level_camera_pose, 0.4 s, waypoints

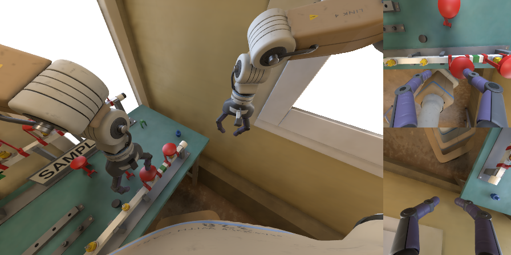R 144 374 308, -1 100 -1, -95 0 30, 30, tips 0 -23 146, 0 23 146. L -171 406 147, -4 100 -5, 56 6 83, 64, tips 0 41 146, 0 -40 147. Base. Camera 586, 0 75 66, 100 0 0
R536594327499600499405500530030t500500500i500500500 L457602287496600495556506583064t500500500i500500500 B500500500

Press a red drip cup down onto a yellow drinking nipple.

R536594327500600499405500530030 L456605285495600493556508583064
